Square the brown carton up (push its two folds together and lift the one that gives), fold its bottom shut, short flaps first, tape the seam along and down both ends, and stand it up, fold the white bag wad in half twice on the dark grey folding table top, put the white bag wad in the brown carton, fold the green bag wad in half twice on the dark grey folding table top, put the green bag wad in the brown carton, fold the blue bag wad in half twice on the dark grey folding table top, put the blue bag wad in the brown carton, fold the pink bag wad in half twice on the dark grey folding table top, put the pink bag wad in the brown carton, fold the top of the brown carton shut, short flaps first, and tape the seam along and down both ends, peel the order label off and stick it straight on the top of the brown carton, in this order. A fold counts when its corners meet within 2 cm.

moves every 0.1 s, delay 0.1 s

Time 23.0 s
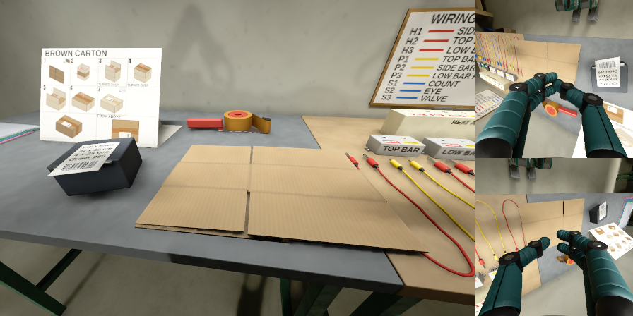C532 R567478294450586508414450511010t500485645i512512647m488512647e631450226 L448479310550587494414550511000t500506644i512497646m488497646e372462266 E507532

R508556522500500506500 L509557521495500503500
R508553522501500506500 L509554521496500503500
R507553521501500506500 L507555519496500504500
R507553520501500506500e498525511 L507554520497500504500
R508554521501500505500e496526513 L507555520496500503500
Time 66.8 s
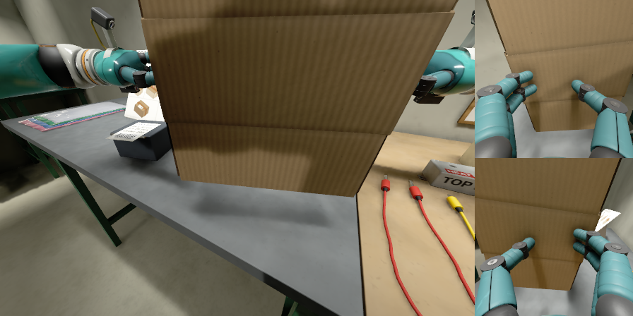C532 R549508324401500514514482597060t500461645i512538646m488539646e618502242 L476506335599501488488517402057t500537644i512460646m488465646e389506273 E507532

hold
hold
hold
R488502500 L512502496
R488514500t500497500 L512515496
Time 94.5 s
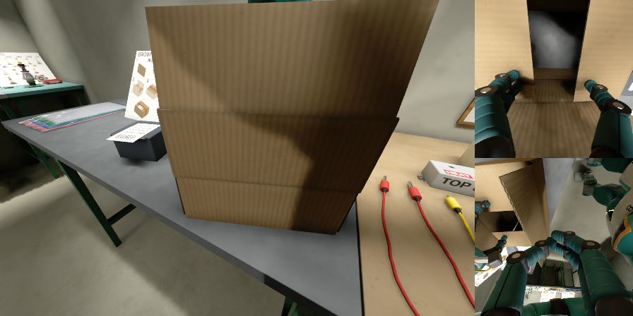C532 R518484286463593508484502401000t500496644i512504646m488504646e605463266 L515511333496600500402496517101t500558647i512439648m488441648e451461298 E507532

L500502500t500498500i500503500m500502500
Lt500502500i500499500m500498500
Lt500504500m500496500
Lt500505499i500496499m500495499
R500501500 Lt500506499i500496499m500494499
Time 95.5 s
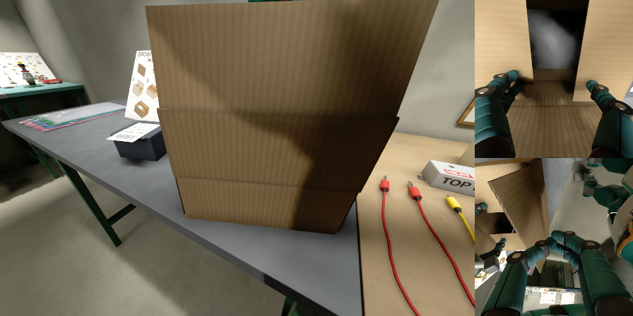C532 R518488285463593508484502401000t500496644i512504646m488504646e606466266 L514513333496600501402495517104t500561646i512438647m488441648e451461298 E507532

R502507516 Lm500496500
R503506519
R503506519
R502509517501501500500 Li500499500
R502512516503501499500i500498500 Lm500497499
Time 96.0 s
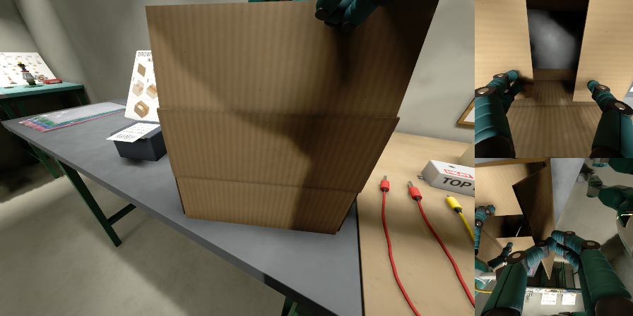C532 R519493294463593508484502401000t500496644i512504646m488504646e605470266 L514513333495600501402495517107t500563646i512437647m488439648e451461298 E507532

R502516515504501499500
R502518515505502499500
R503520515505503500500
R503521515505503500500i500499499
R503521515506502499500t500507496i500492496m500492496
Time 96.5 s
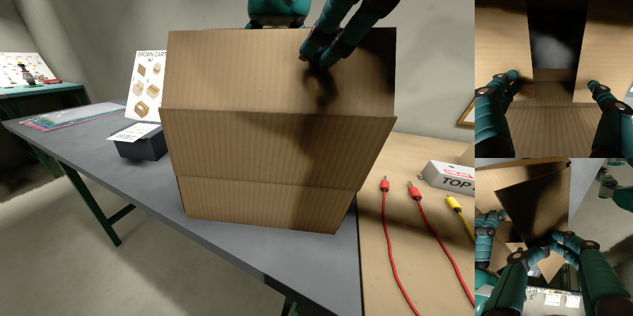C532 R520501302465592516481509402000t500498644i512504647m488505646e606474266 L514513333496600501402495517110t500564646i512437647m488437647e451461298 E507532

R502521514506502499500t500516491i500484492m500484492
R501519512506503499500t500518488i500482490m500482490
R501516509505503499500t500515490i500484492m500485492
R501512506t500511493i500488494m500489494
R501509504501500500500t500508496i500492496m500492496
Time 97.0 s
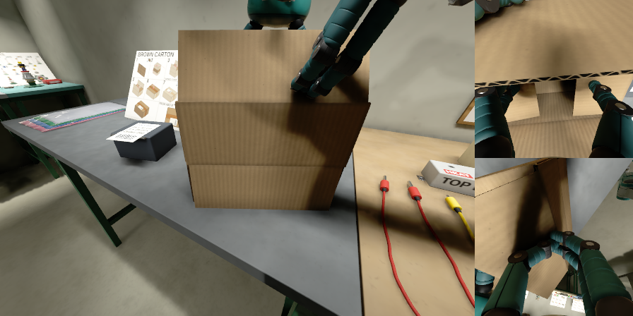C532 R521510308467591527477520405000t500500642i512502645m488502645e607479264 L514513333496600501402495517111t500565646i512436647m488437647e451461298 E507532

R500508502t500504499i500495498m500495498
R500509502t500500501i500498500m500498499
Ri500499500
R500510502
hold
Rt500499501
L500502502
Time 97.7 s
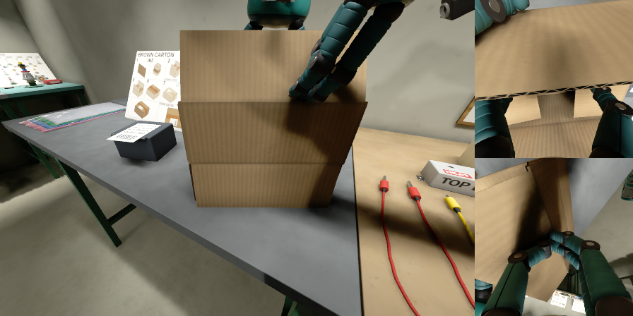C532 R521511309467590529477522405000t500500642i512502644m488505646e607480264 L514513333496600501402496517111t500565646i512436647m488437647e451462298 E507532

L500502507500499500500
L499502514500497500500
R500503503t500502500i500496499 L499501517500496500500
Rt500503499m500495498 L499501517500496500500
R500499500t500504498i500495498m500494498 L499501517500496500500
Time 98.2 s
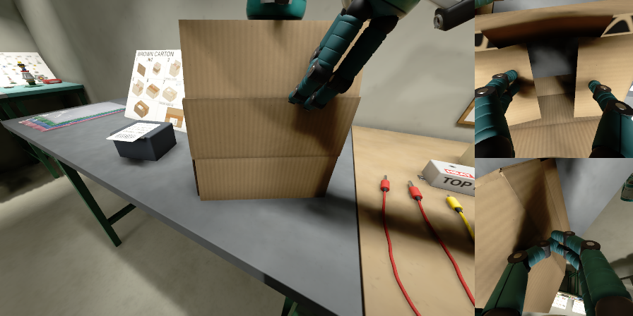C532 R521513309468590528477521405000t500499643i512504646m488504646e607480264 L514513337496600500401496513111t500565646i512436647m488437647e454461298 E507532

Rt500503499m500495498 L499502517500496500500
R500499500m500495498 L499502518501496500500
R501498499 L499502516501496501500
R503492497502496500500t500499500i500498499m500498499 L499502510500497501500
R505485495503493500500t500498501i500499500m500499500 L499502504
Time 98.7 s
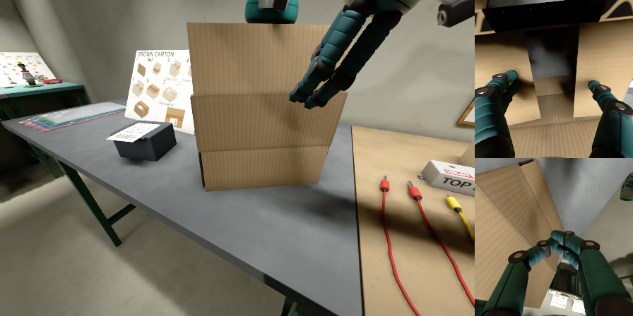C532 R521513309467590528477521405000t500499644i512504646m488504646e607480264 L514513346495600500400495506111t500564646i512436647m488436647e462461296 E507532

R504478496504494500500i500500499
R503473500505496499500i500500499
R501468504507499499500t500498500i500500499m500499499
R501467507508502500500i500499500e500479502
R500472510506503500500t500499500
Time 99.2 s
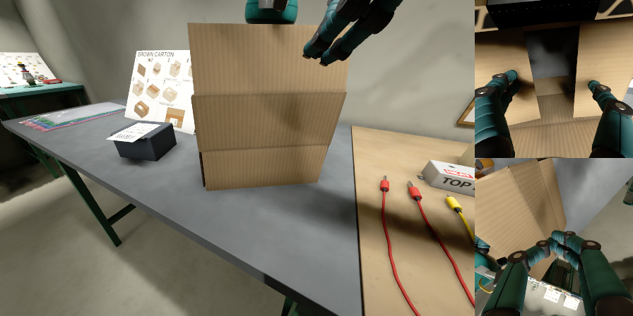C532 R523498309466587535485532406000t500497644i512504646m488504646e609473263 L514513346495600500400495505111t500564646i512436647m488436647e463461295 E507532

R500481513504502500500
R500493515
R500503514
R500512511
R500517509499499500500
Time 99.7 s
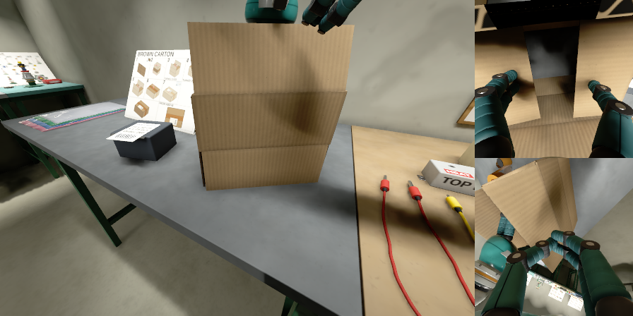C532 R523492315467585540482536409000t500497643i512504646m488504646e608468264 L514513346495600500400495505111t500564646i512436647m488436647e463461295 E507532

R501519508498499500500
R501518508497499500500
R500519508496499500500t500499500
R500519509495498500500
R500518509495498500500i500500499
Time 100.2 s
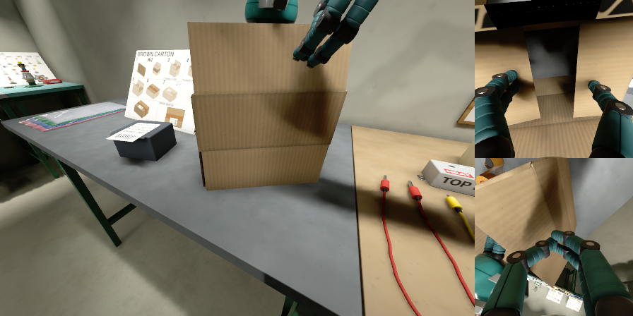C532 R524502319466587535484531406000t500497643i512504646m488504646e607474265 L514513346495600500400495505111t500564646i512436647m488436647e463461295 E507532

R500518509494498500500
R500517509494498500500i500501500
R501516508496498500500
R500514506497499500500
R500512504m500500499
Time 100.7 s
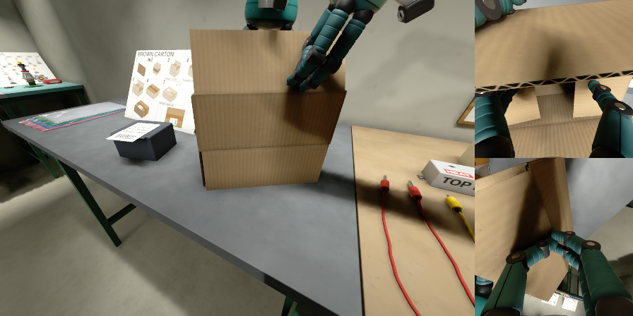C532 R524511323465590525488523403000t500498643i512504646m488504646e604478267 L514513347495600500400495505111t500564646i512436647m488436647e463461295 E507532

R500509503498499500500t500498501m500500499
Rm500499500
R501504502499500500500t500497501m500499500
hold
R501502500
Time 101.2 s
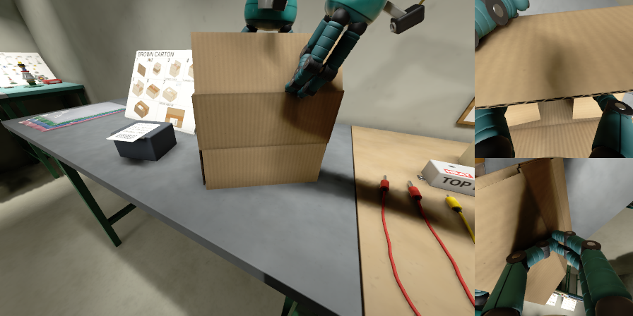C532 R524513324464590524489522403000t500498642i512505646m488505646e603479267 L514513347495600500400495505111t500564646i512436647m488436647e463461295 E507532

R504498496500497500500m500499500 L500503501
R506492491501494500500m500500501
R507488488502493500500m500501500 L500503500
R505484486503494500500 L500503500
R501478481503499500500m500500499 L500504499
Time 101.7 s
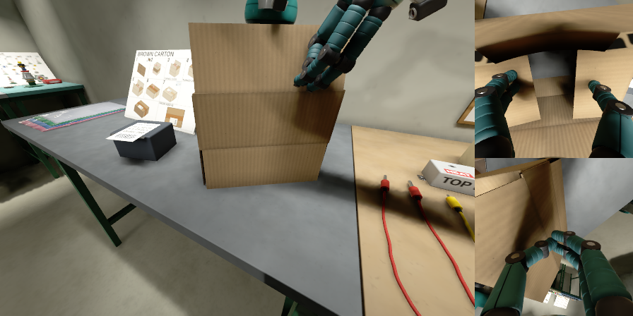C532 R526509319463590524497524403000t500496643i512504646m488504646e606478265 L514513346495600500400495505111t500565646i512436647m488436647e463461295 E507532

R497472476504505501500 L500504497500501500500
R494468473504508501500 L499503494500502499500
R493467472504508500500 L499503491500502499500
R492468472504508500500 L499503486500503500500
R493472473504508500500 L500503479499505500500
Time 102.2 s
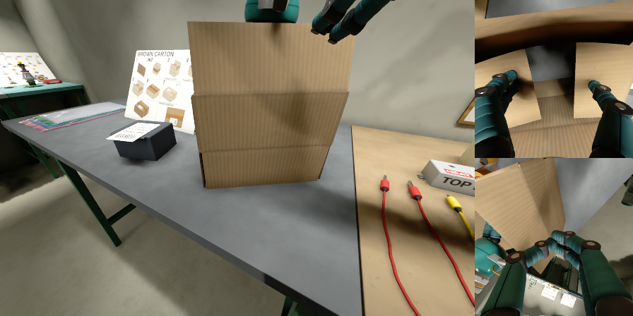C532 R523492306465587535487532406000t500496643i512504646m488504646e610470262 L514513343496600501400496507111t500564646i512436647m488436646e459461297 E507532

R495481477503506500500 L500502475499506500500
R495489481501505500500 L499502473499506500500e481500503
R495494483500505500500 L499502472499506500500e482499502
R495496483501504500500 L499502471499506500500
R496497482501504500500 L500503473499506500500
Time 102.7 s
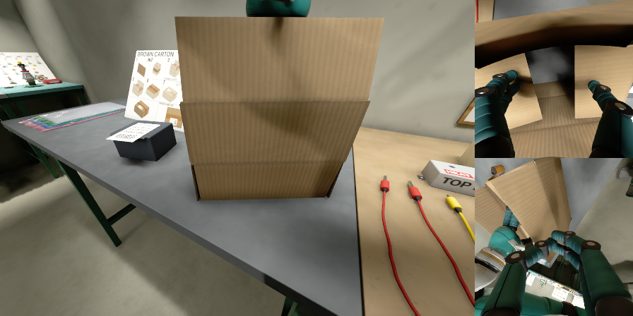C532 R521485294470585542476536410000t500496643i512504646m488504646e609462263 L514514330495600502402495518111t500564646i512436647m488436646e449462298 E507532

R496497483501504500500 L500503475499506500500
R498498490 L500502478498505500500
L499502481498504500500
R500500500499500500500 L499502486499503500500
L500502489499502500500
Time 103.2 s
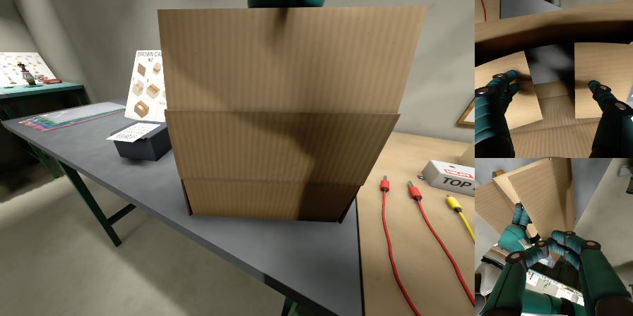C532 R519483289472585545472537411000t500496643i512504646m488504646e607459264 L513514318495600502404495526111t500565646i512436647m488436646e444463299 E507532

L500502493
L500502497499501500500
Ri500499500
Rt500499501
L499500499t500500499
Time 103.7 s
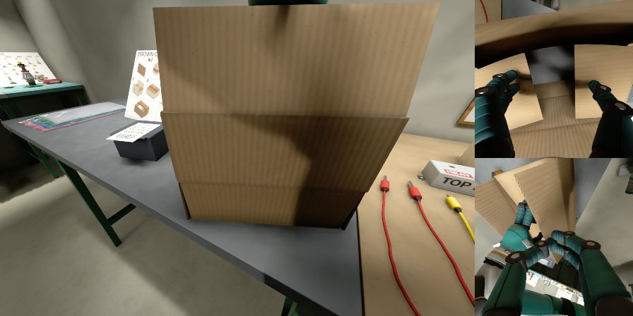C532 R519483289472585544472537411000t500496643i512504646m488504646e607459265 L513514316496600502404495528111t500565646i512436647m488436647e443463299 E507532

L500488499t500502500i500498500m500498500
L500474500t500506500i500494500m500494500
L500467501t500509500i500492500
L500469503500499500500i500493500m500493500
L501480512500496499500i500497500
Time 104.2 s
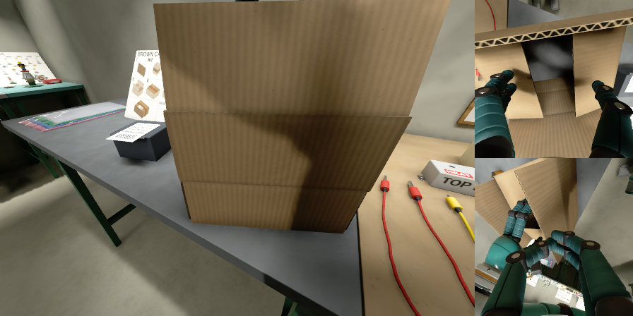C532 R519483289472585544472537411000t500496643i512504646m488504646e607459265 L513503316496600501404495528125t500572645i512429647m488431646e444458299 E507532

L501491521499493499500e507492498
L501498527499492499500
L502501528500491498500
L502509523500493498500
L501517516500495499500
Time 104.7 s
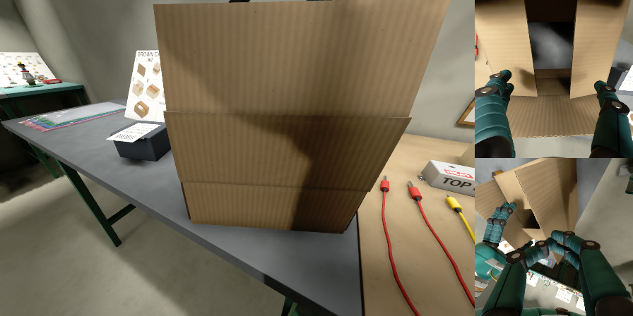C532 R519483289472585544472537411000t500496643i512504646m488504646e607459264 L514500328498600500401498515126t500574645i512427647m488427646e448455298 E507532

L500525509
L500529503501499500500
L500525500
L500518500
L500517500
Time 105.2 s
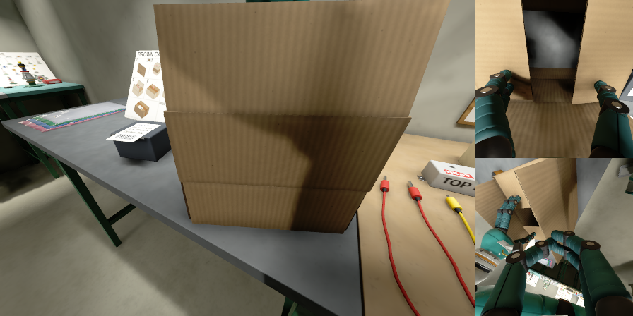C532 R519483289472585544472537411000t500496643i512504646m488504646e607459264 L515511332499600500401499512126t500574645i512427647m488427646e449461298 E507532

L500516500
L500511500
Lt500499501
Lt500498501
L499504500
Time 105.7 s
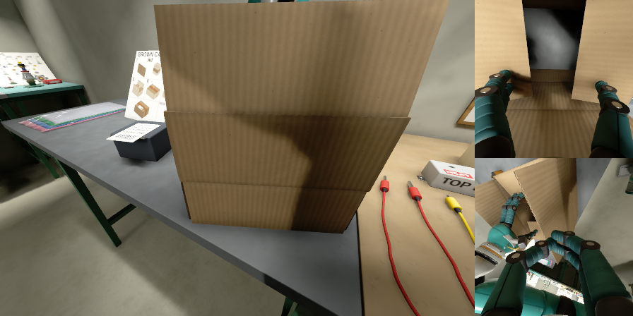C532 R519484289472585544472537411000t500496643i512504646m488504646e607459265 L515515332499600500401499512126t500576645i512427646m488426646e449464299 E507532

Rt500499500
Lt500497501m500501501
R501502502
R503509507500499500500 Lm500502501
R506517512500497500500 Lt500497502
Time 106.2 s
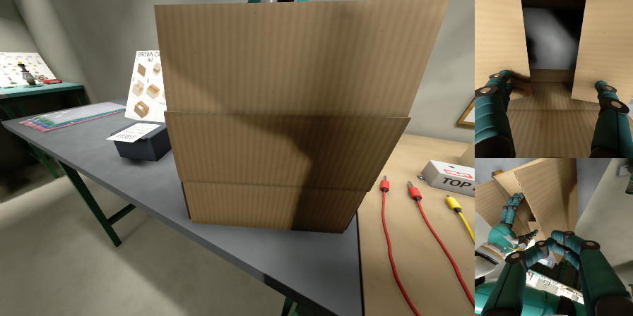C532 R519484289471585544473537411000t500496643i512504646m488504646e607459264 L515516332499600500401499512126t500575645i512427647m488426646e449464299 E507532

R506519513500497500500 Lt500497502m500503501
R505518512500498500500
R503515510 Lt500496501m500503501
R501513509
R501511510499499500500 Lt500496501
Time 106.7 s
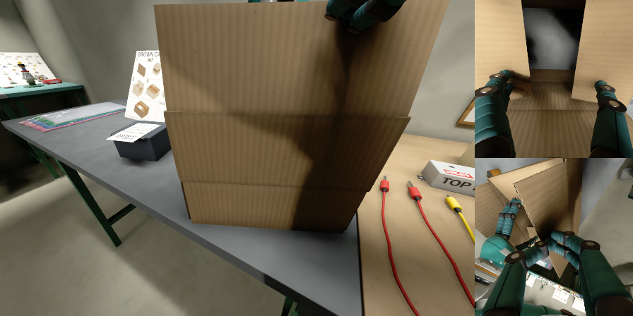C532 R522493295470585543476537410000t500496643i512504646m488504646e611467262 L515516332499600500401499512126t500575646i512427647m488426646e449464299 E507532

R501510511m500499500 Lt500496501m500504501
R501509512498500500500
R501510512498499500500 L500503499
R501511511498499500500t500507497i500494497m500493497
R501511510497499500500t500514492i500488493m500487493
